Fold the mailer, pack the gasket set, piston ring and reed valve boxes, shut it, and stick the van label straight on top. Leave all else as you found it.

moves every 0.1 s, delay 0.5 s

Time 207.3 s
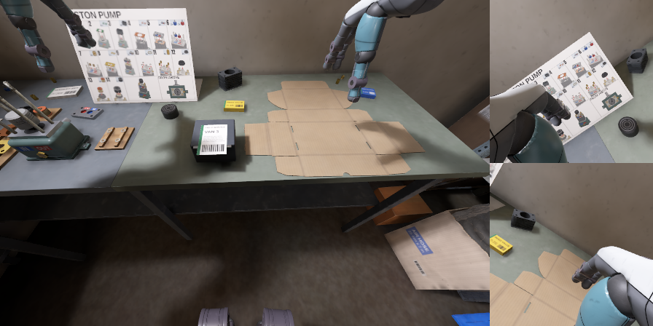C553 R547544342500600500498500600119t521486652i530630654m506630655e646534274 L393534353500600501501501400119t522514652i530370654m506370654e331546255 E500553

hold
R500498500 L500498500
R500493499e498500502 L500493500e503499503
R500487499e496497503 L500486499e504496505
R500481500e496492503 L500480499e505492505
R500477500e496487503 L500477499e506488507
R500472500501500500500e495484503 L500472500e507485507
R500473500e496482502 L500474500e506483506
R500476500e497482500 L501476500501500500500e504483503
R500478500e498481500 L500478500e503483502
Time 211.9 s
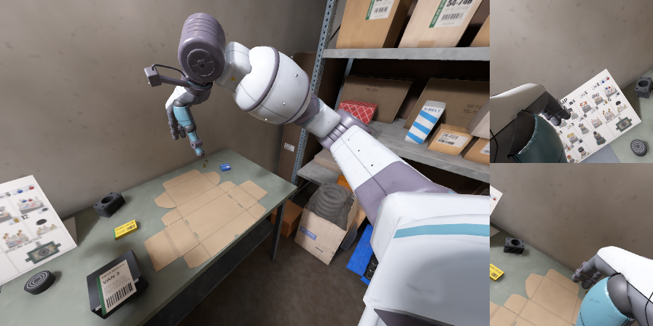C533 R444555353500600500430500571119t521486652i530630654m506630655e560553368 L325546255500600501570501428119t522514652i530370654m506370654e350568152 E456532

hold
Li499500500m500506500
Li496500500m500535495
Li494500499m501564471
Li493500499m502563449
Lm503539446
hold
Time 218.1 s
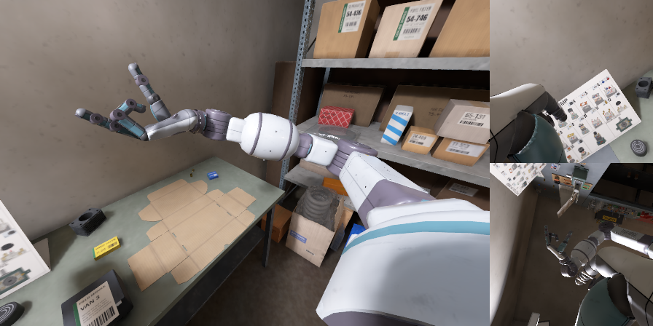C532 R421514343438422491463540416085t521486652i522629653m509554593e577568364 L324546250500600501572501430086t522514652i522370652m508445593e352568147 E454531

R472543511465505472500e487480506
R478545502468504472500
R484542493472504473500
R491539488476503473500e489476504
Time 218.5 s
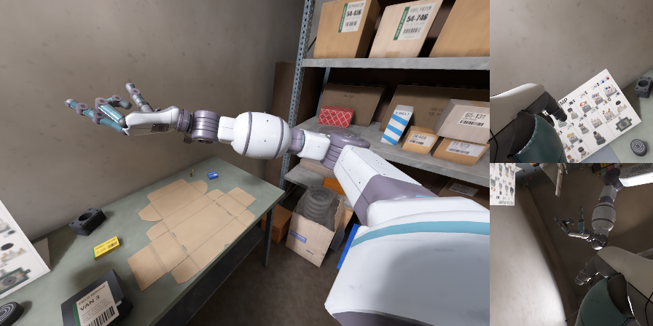C532 R404523357418452531463503407085t521486652i522629653m509554593e572563366 L324546250500600501572501430086t522514652i522370652m508445593e352568147 E454531

R496536484480503474500e490473504
R500532483484502475500
R502532482486502476500
R503528484486502476500e486476503
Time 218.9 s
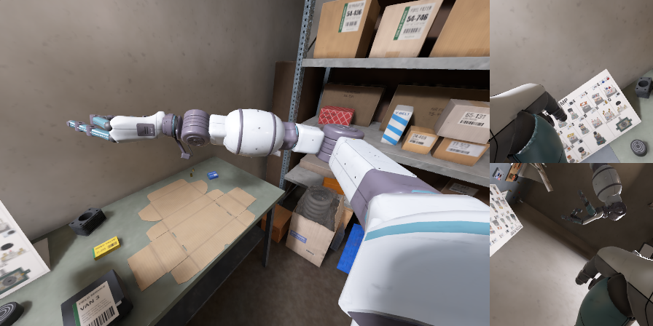C532 R394542360412503547454478414085t521486652i522629653m509554593e567556368 L324546250500600501572501430086t522514652i522370652m508445593e352568147 E454531

R504529487487502475500e480473502
R503526491488502474500e478473502
R502522493488502475500e475477502
R501520495488502477500e475482502
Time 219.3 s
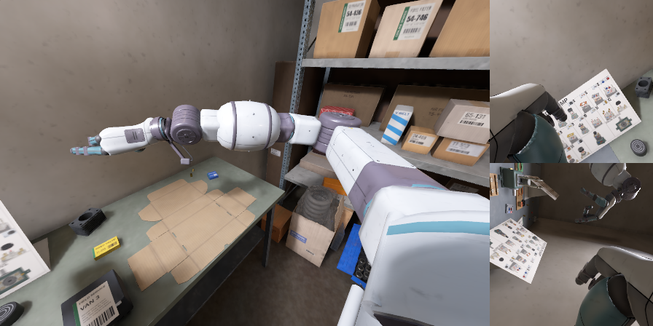C532 R394558354421543545442476422085t521486652i522629653m509554593e562547370 L324546250500600501572501430086t522514652i522370652m508445593e352568147 E454531

R501516497489502479500e474483501
R500508497490501481500e474483500
R500505496490501483500e475483499
R500504495490500484500e477486499
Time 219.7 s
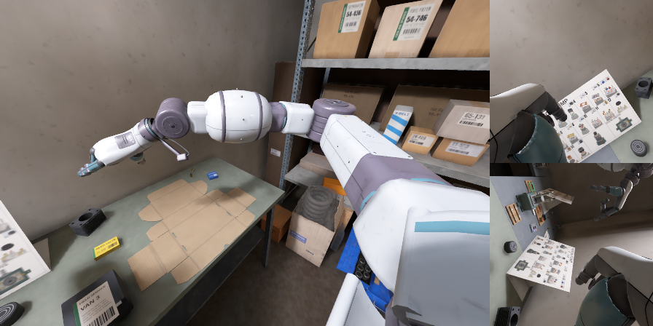C532 R396570349443573537433484427085t521486652i522629653m509554593e554538371 L324546250499600501572501430086t522514652i522370652m508445593e352568147 E454531

R499501494491500486500e477485498
R499499494491499487500e479487498
R500496494492499488500e481485497
R501497494493499489500e481488497
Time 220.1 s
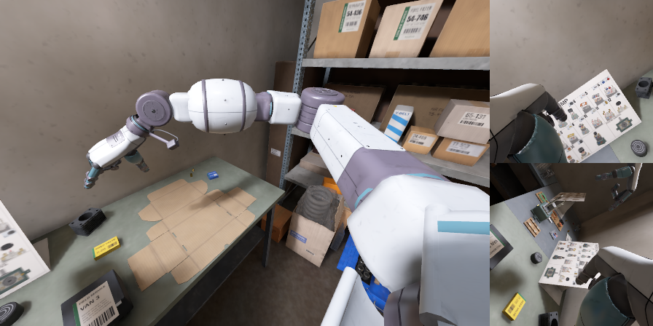C532 R398575347465590525429492430085t521486652i522629653m509554593e544531371 L324546250500600501572501430086t522514652i522370652m508445593e352568147 E454531

R500493494494499491500e485488497
R501495494494499492500e486491498
R500495494495499493500e488493498
R500493495496499494500e490494499
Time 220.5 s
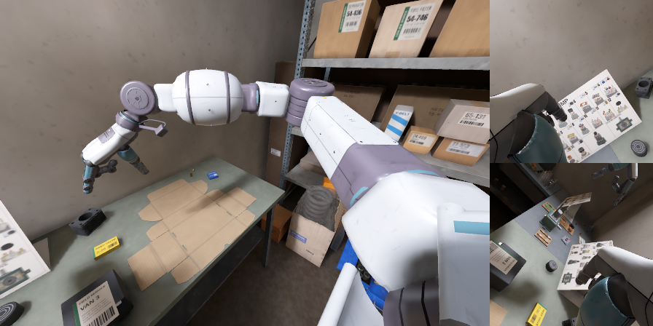C532 R398575344483598513429497430085t521486652i522629653m509554593e536525370 L324546250500600501572501430086t522514652i522370652m508445593e352568147 E454531

R500494496496499495500e492495499
R501496496497499496500e492496498
R500497497498500498500e495495498
R500498498498500498500e498497499
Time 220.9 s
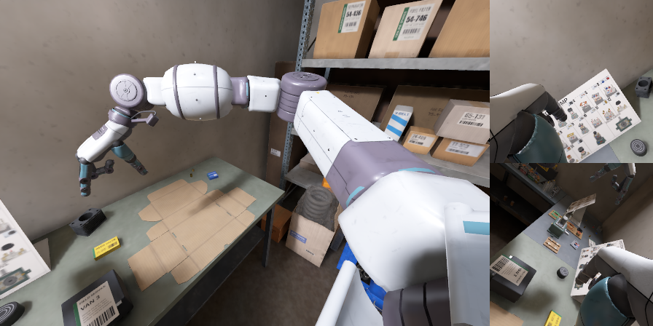C532 R399574341494600505429499429085t521486652i522629653m509554593e530522369 L324546250500600501572501430086t522514652i522370652m508445593e352568147 E454531

R500499500e499497499
Re500500500
hold
hold
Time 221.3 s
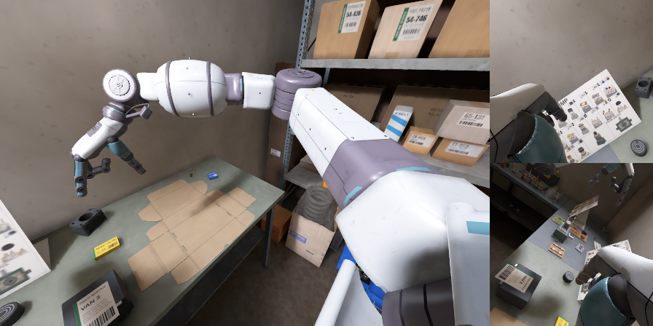C532 R399572340499600501430500428085t521486652i522629653m509554593e527520368 L324546250500600501572501430086t522514652i522370652m508445593e352568147 E454531

hold
L519505509499501500500t500499500i500509502e499493496
L538511517499503500500t500495501i500512502e499492497
L550515523499503500500t500492501i500514501e498489498
